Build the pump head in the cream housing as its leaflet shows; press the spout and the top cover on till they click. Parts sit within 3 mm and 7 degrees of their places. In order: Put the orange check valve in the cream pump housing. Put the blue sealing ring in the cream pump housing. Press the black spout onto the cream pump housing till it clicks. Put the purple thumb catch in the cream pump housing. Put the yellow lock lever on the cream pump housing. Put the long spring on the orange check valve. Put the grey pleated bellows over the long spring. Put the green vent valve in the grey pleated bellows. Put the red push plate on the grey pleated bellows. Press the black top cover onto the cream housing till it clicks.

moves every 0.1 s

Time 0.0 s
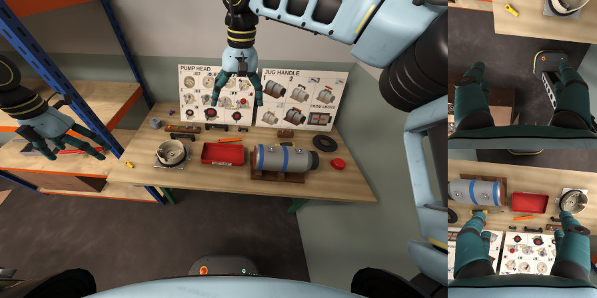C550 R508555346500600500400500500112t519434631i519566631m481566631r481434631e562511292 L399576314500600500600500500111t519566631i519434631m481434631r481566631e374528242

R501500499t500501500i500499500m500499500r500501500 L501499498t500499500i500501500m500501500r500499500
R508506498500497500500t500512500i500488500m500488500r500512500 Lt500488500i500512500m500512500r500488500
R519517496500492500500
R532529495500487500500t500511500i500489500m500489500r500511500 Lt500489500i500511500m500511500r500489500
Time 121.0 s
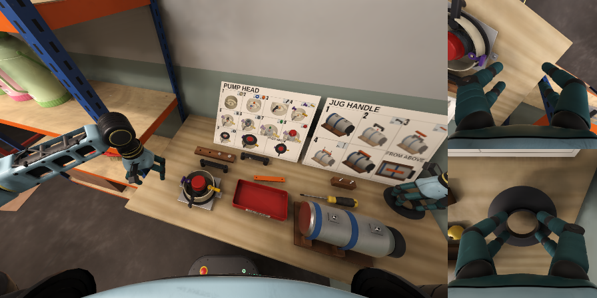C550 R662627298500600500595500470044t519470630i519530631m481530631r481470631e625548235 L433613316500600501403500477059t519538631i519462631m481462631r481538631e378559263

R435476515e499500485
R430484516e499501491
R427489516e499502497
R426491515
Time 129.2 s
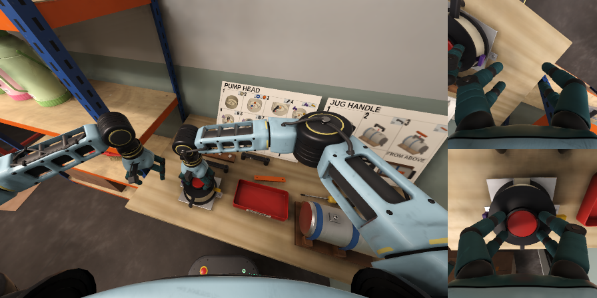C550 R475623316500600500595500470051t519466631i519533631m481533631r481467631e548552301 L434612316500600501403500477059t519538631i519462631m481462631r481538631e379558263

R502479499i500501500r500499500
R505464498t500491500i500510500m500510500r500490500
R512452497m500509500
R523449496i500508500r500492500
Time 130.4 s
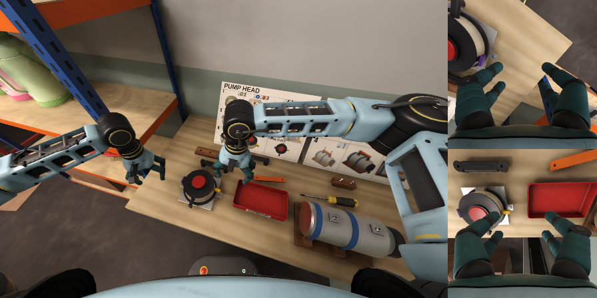C550 R508602311499600501595501470069t519458631i519543631m481543631r481457631e581540297 L434613316500600501403500477059t519538631i519462631m481462631r481538631e378558263

R524502495
hold
hold
hold
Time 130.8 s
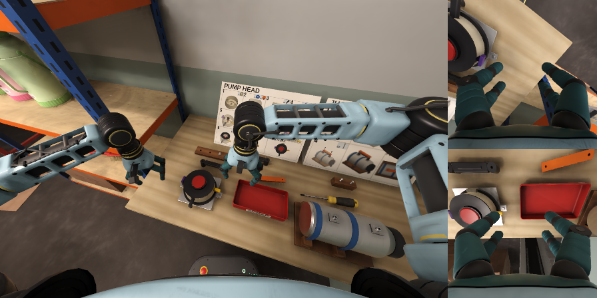C550 R512602310500600500595500470069t519458631i519543631m481543631r481457631e587540295 L434613316500600501403500477059t519538631i519462631m481462631r481538631e378558263

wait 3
R501500499
hold
R501501499
hold
hold
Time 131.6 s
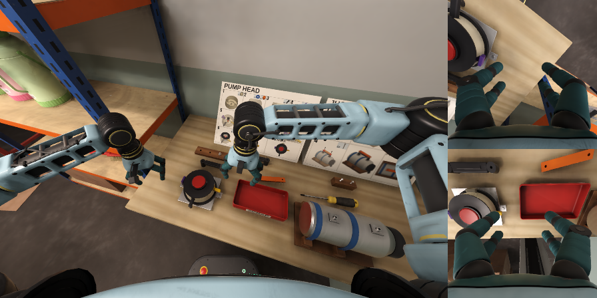C550 R512603310500600500595500470069t519458631i519543631m481543631r481457631e587541295 L434613316500600501403500477059t519538631i519462631m481462631r481538631e378558263

hold
hold
hold
hold
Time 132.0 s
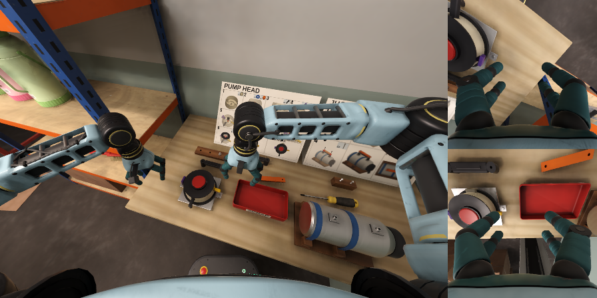C550 R512603310500600500595500470069t519458631i519543631m481543631r481457631e587541295 L434613316500600501403500477059t519538631i519462631m481462631r481538631e378558263

hold
hold
hold
hold
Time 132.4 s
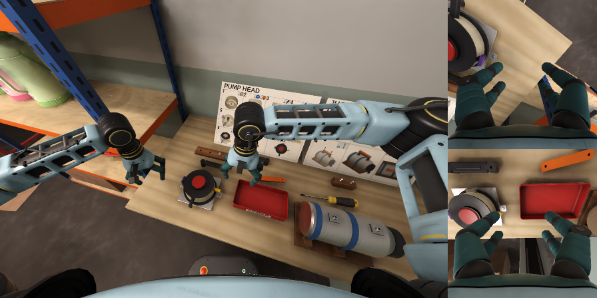C550 R512603310500600500595500470069t519458631i519543631m481543631r481457631e587541295 L434613316500600501403500477059t519538631i519462631m481462631r481538631e378558263

done
